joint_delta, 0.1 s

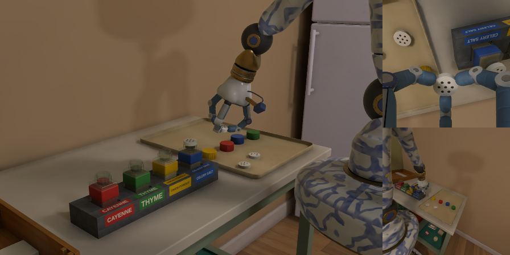R joints -5 4 13 134 -4 22 -29, 433 117 124, 33 10 -94, 59 75 29, 30, tips 0 -24 132, 20 11 132, -20 10 132. Torso joints 522. Base. Camera -204 930 444, 64 -71 -29, -74 -67 0

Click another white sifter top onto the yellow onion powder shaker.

R455528526444480534546485t500503499i497498498m503498498 B500500500
